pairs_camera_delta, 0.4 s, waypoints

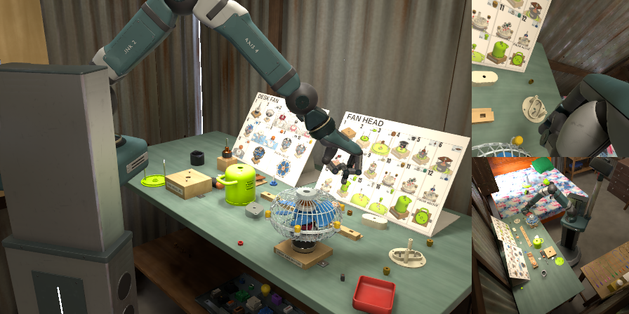R 268 57 1065, 0 94 34, 100 3 -8, 0, tips 21 44 84, 17 51 125, 6 44 77. Base. Camera 615, 0 -94 -33

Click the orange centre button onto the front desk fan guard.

position x=+0 y=+0 z=+0 grip=+96 thumb thumb_x=-6 thumb_y=-55 thumb_z=+39 index index_x=+4 index_y=+55 index_z=-1 middle middle_x=-2 middle_y=+62 middle_z=+48 | base forward=+0 left=+0 turn_left=+0.0
